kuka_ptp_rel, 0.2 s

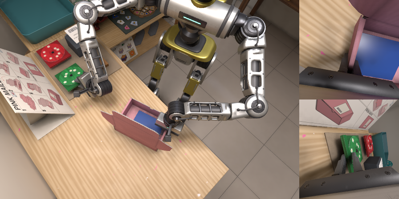R joints 94 32 -131 85 70 -98 71, 460 -375 51, -7 -81 -59, -21 -57 80, 19. L joints 68 30 -84 94 62 -82 65, 477 102 18, 17 0 -99, 1 -100 0, 9. Torso joints 412. Base. Camera 769 105 920, -41 -14 -90, -46 89 7

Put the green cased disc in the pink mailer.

R: PTP_REL {A1 1.41, A2 1.02, A3 0.36, A4 1.08, A5 0.53, A6 -1.13, A7 -0.73}
R: GRIP(13.2)
L: GRIP(7.4)
